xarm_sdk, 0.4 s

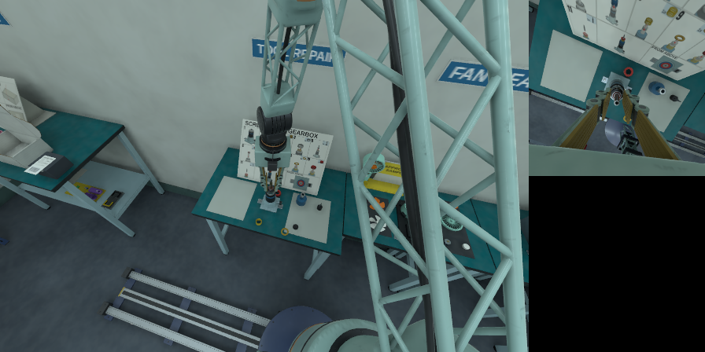R 535 351 154, 0 0 -100, 27 -96 0, 31. Camera 51 232 864, 58 18 -79, 29 -96 0
arm.set_servo_cartesian([534.7, 351.3, 154.2, -180.0, 0.0, 15.7])
arm.set_gripper_position(148)

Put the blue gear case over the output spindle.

arm.set_servo_cartesian([534.8, 351.4, 169.6, -180.0, 0.1, 15.7])
arm.set_gripper_position(147)
